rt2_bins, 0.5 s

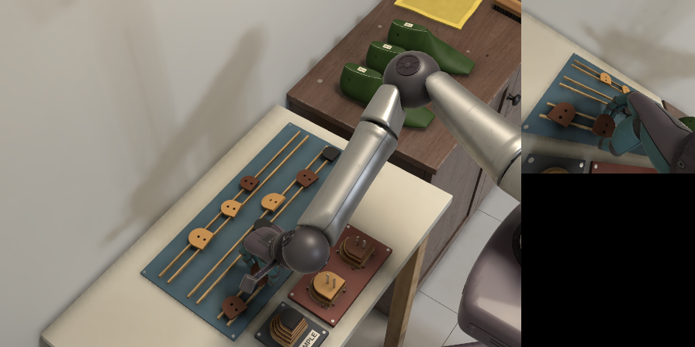R 504 214 45, 2 -1 -100, 97 -25 2, 41, tips 15 18 124, 24 75 125, 6 75 125, -10 40 61, -21 39 55. Base. Camera 29 710 1211, 42 -46 -78, -79 -61 -6

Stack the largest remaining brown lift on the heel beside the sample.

0 78 91 158 128 127 167 185 128 128 128 128 128 128 128 128 128 128 129 125 127 129 126 128 128 128
